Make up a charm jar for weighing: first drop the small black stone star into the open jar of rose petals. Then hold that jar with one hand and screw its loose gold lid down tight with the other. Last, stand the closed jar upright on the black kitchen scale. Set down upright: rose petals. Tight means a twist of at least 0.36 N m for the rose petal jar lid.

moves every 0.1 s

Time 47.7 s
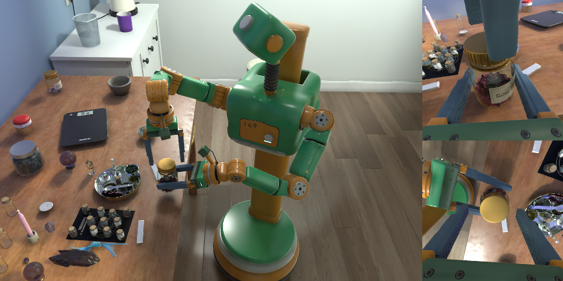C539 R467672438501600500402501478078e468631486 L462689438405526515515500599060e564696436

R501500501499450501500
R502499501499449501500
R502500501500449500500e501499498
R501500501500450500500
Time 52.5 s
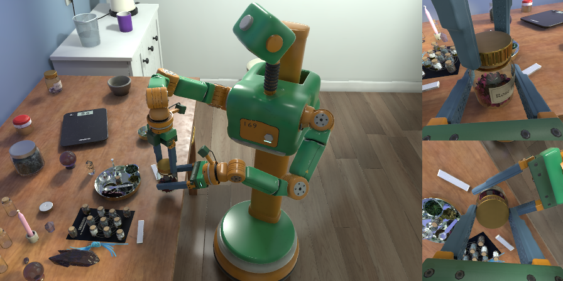C539 R466678439500600500568500427051e466633487 L461689438405526515515500599060e564696436

R502500500500549500500
R502500500501553499500
R502500500501553499500
R501500500501553500500
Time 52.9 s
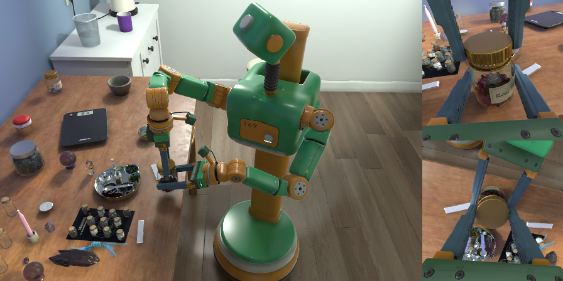C539 R467678438500600500498500400051e467631488 L462689438405526515515499599060e564696436

R501500500501554500500e505495500
R502500500501554499500
R502500500501553499500
R502500501501553499500
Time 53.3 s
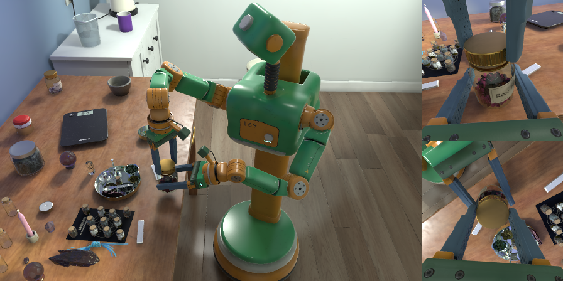C539 R466678438500600500433500426051e469629488 L462689438405527515515498599060e564696436

R501500501501554499500
R501500501501554498500e506495498
R502500501501553498500
R502500500501553499500e502500497
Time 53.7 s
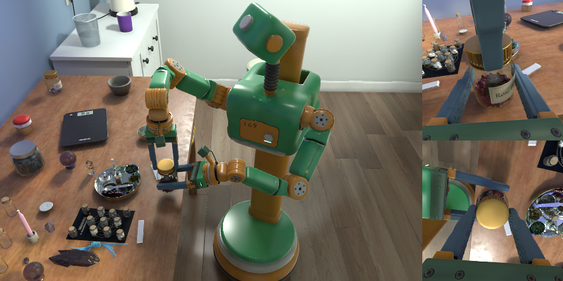C539 R466678438500600500400500508051e471626489 L462689438405527515515499599060e564696436

R502500500501554499500
R502500501500554499500e499503498
R502500501500553499500
R502500501500553499500e498502499
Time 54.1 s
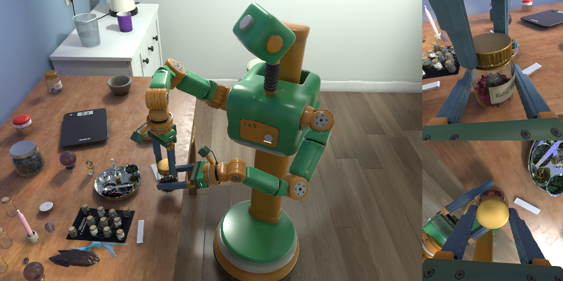C539 R466678438500600500438499578051e471626488 L462689438405526515515500599060e564696436

R502500501500553499500
R502500501500554499500e498502499
R502500500500554499500
R502500500500553499500e499502500
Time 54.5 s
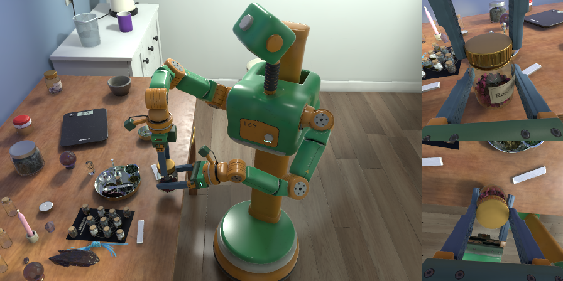C539 R466678439500600501515499599051e470626488 L462689438405526515515500599060e564696436

R502500500500552500500
R502500501499545500500e498502500
R502500500499534500500
R502500500499520500500
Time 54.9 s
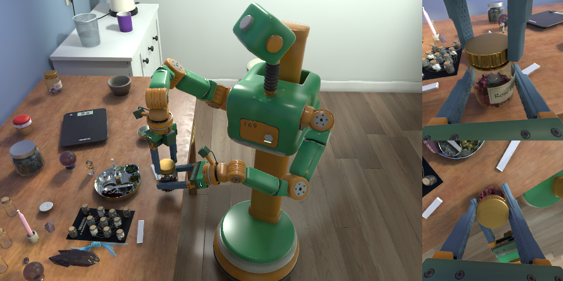C539 R466678439500600500568500574052e470627489 L462689438405526517517500599060e564696436

R501500500500509500500
hold
hold
hold
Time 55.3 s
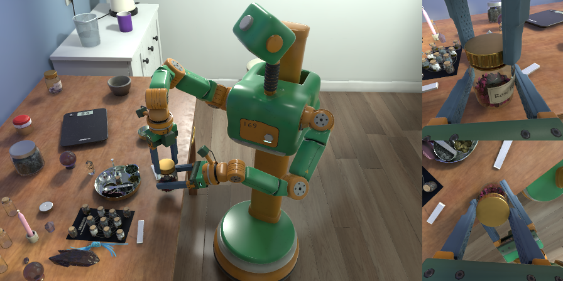C539 R466678438501600500576500565051e470627489 L461689439405526516517500599060e563696436

R500500501500508500500
R500500502500515500500
R501499501500518500500
R502499500501517500500
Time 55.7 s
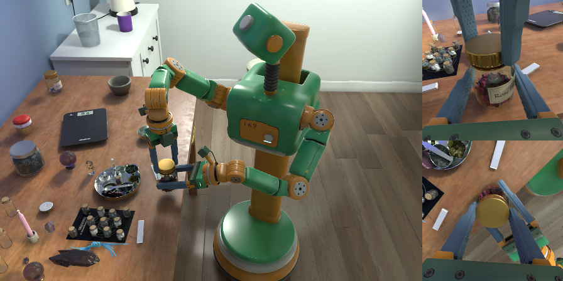C539 R466678439501600500585499553052e470626489 L462689439405526517518500598060e564696436

R502500500501512500500
hold
hold
hold
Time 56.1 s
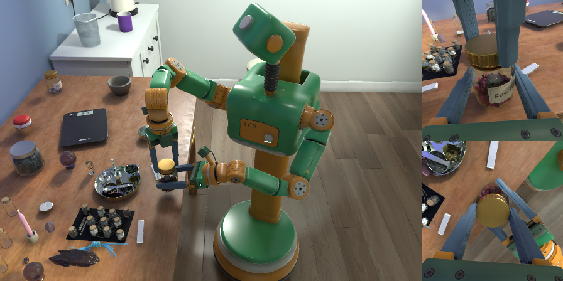C539 R466678439501600500589499546051e471626489 L462689439405526517518500598060e564696436

hold
L501499499500496501500
L501499499500495501500
R501500501500503500523
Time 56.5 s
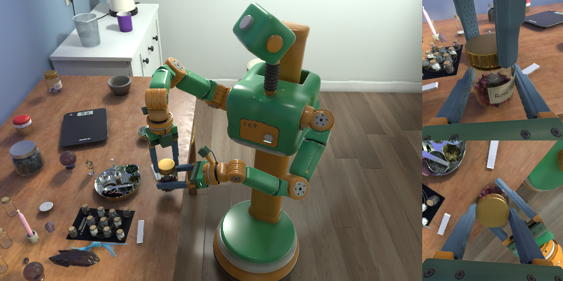C539 R466678439501600500588499547051e471626489 L462689439405526516516499599060e564696436

hold
hold
hold
R501499501500499501500 L501500501500501500500
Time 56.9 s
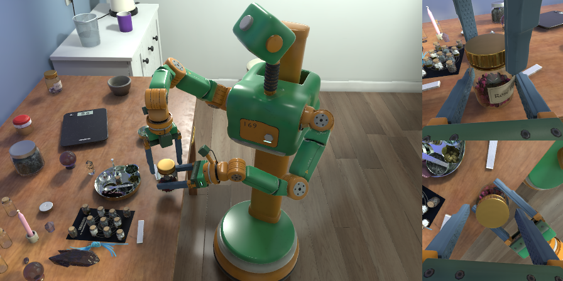C539 R466678439501600500590499544074e471626489 L462689438404526513513500599060e564697437

R501499501499487501500
R502500500499474500500
R501500501500461500500
R501500501500452501500 L502499500500501500500
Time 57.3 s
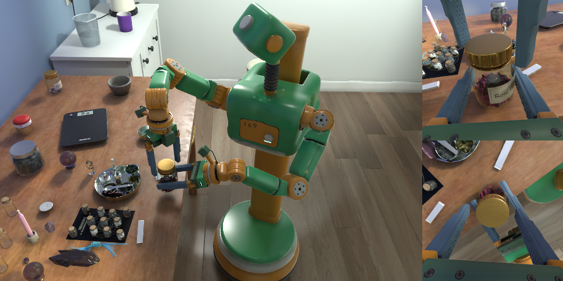C539 R466678439501600500567499574074e470627489 L461689438404526514514500599060e564697437

R501500501499449501500
R502500501499448500500
R502500501499448500500
R501499500499448501500
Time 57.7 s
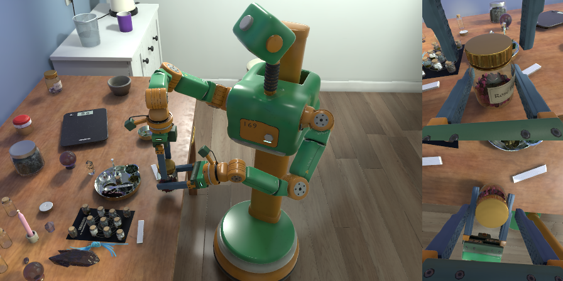C539 R466678439501600500495500600074e467630489 L462689438405526515515500599060e564696436

R501499500499448501500
R501500501500448500500
R501500501499448500500
R501500501499449501500e499502499
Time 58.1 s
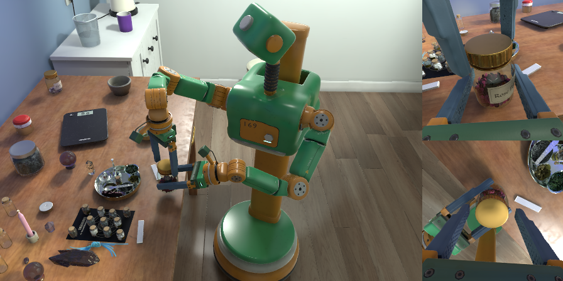C539 R466678439501600500433500574074e466632488 L462689438405526515515500599060e564697436

R502500501499456501500
R502499500499467501500
R501500500497482501500
R501501500494494501500
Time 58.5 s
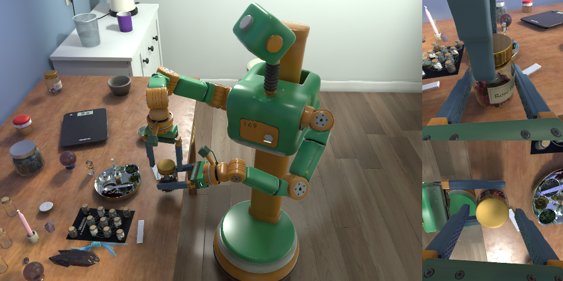C539 R466678439500600498403500523074e465633489 L462689438405526515515500599060e564696436

R501500501490499502500
R501500500486501503500 L501499501
R501500500484501504500
R501500500484500504500
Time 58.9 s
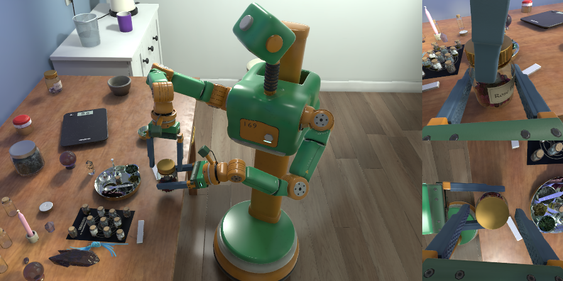C539 R466679438495598479402500522074e460634499 L462689438405526515515500599060e564696436

R501500500485500503500
R501500500485500503500
R501499500485500503500
R501499500486500503500
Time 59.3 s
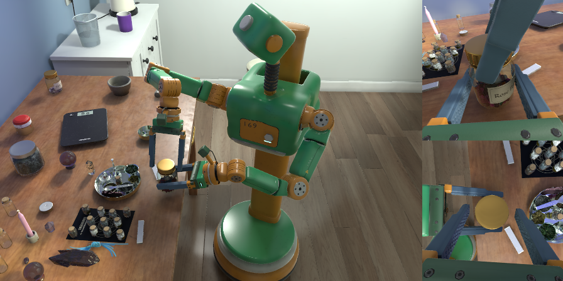C539 R466679438490589456402500522074e456639510 L462689438405526515515500599060e564696436

R501500500490500502500
R502500500494500501500
hold
hold
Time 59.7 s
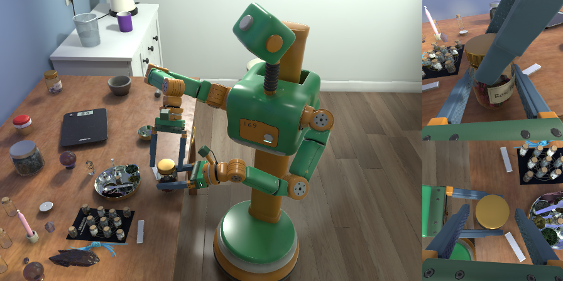C539 R466679438488584447402500522074e455642515 L462689438405526515515500599060e564696436

R501499501500500500500
R501499501500500500460
R501499501500500500460
R501500500500500500460
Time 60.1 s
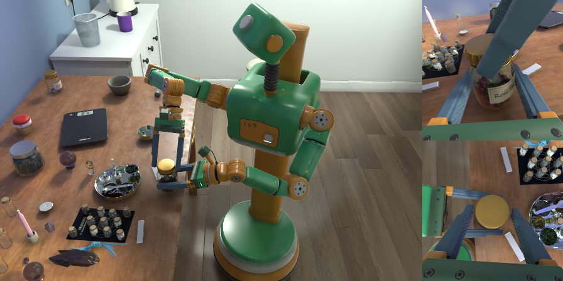C539 R466679438489584447402501521052e455642515 L462689438405526515515500599060e564696436

R501500500500500501460
R501500500500500501490
R501499501500500500490
R501500501500500500490
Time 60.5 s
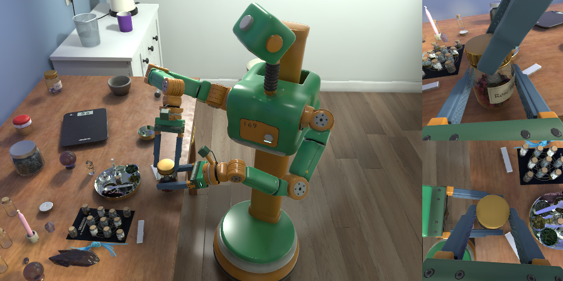C539 R466679438489584447402501521051e455642515 L461689438405526515515499599060e564696436

hold
hold
hold
hold
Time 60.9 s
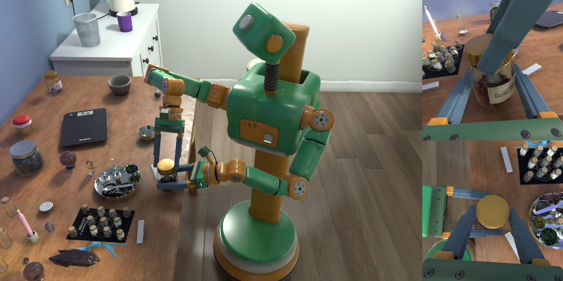C539 R466679438489584447402501521051e455642515 L461689438405526515515500599060e564696436

hold
hold
hold
L502499501500500500521
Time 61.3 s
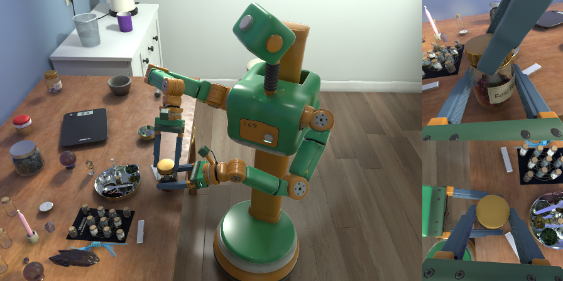C539 R466679438489584447402501521051e455642515 L461689438405526515515500599060e564696436

hold
R501499500 L501500500
hold
hold
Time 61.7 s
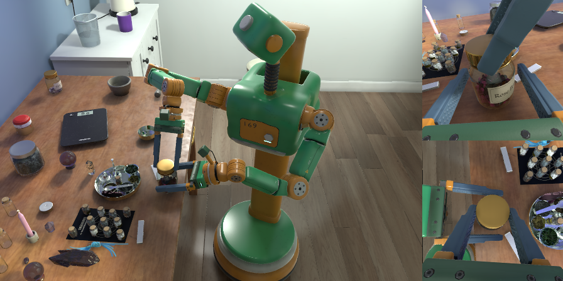C539 R466679438489584447402500521051e455642515 L461689438405526515515499599080e564696436

hold
hold
hold
hold
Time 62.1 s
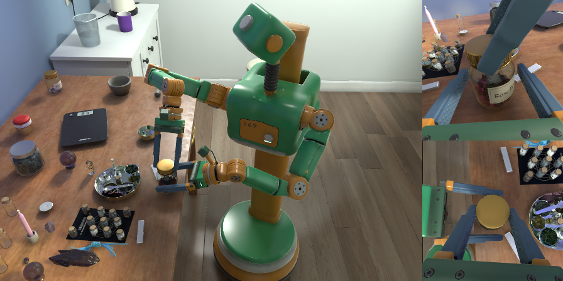C539 R466679438489584447402500521051e455642515 L461689438405526515515500599080e564696436

hold
R501492501 L508498500
R501484501 L515496499
R501477502500501501500e505487499 L527492496
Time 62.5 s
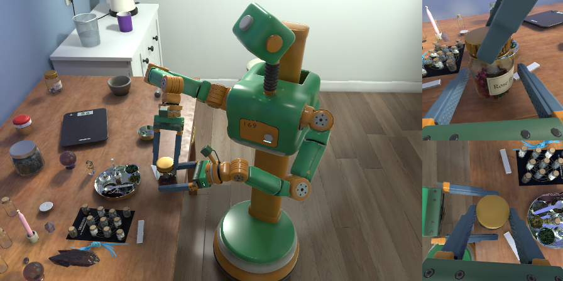C539 R466676438489584447402501522051e455641515 L464688438405526515515500599080e566697435

R499473504500502501500 L535488495500500497500
R490475511500505500500 L531482495499500492500
R480482519499508500500 L522479497498500487500
R469491528499512500500 L513482499497500485500
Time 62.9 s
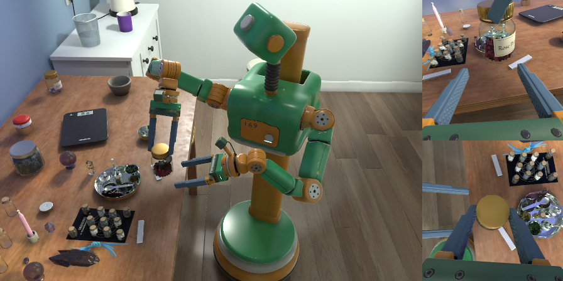C539 R461666442485584448404501528051e456638517 L477681436408536514515500599080e571692429

R462497534500515501500 L507485499498500487500
R461500536501516501500 L504489499499500491500
R461500537501517501500 L504493500499500495500
R461500537501517500500
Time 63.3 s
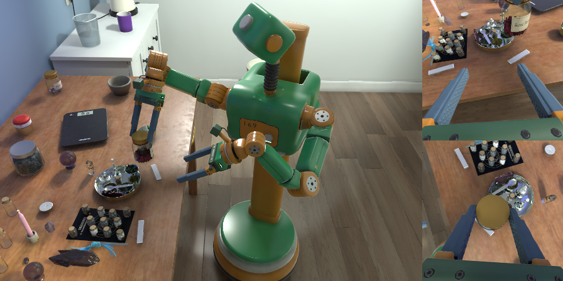C539 R444665458474584452413501549051e455646526 L479676436414550513515500599080e566682425

R461500537501517500500
R460500538501517501500
R460500538501517501500
R461500538501517501500
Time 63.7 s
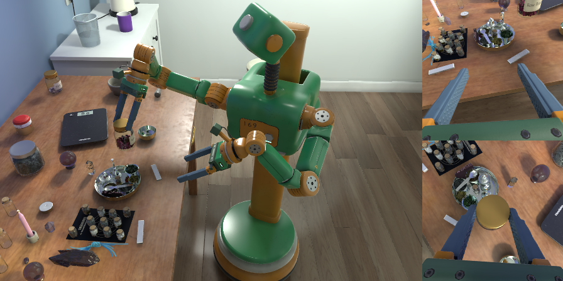C539 R427665474464584460427502568051e455653531 L479676436414550513515500599080e566682425

R461500538501517501500
R461500538501517501500
R460500538501518501500
R461500538501518502500
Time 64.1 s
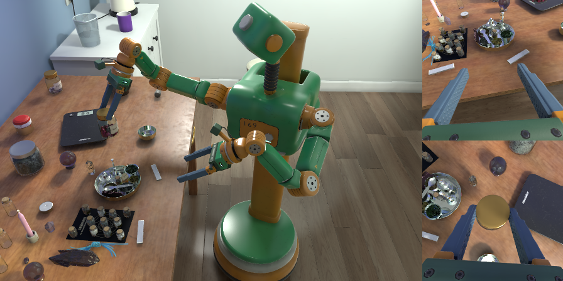C539 R412665488457585469443502582051e456655532 L479676436414550513515500599080e566682425

R461499538501517502500
R461499538500517502500
R462500538501517502500
R464503536501516501500
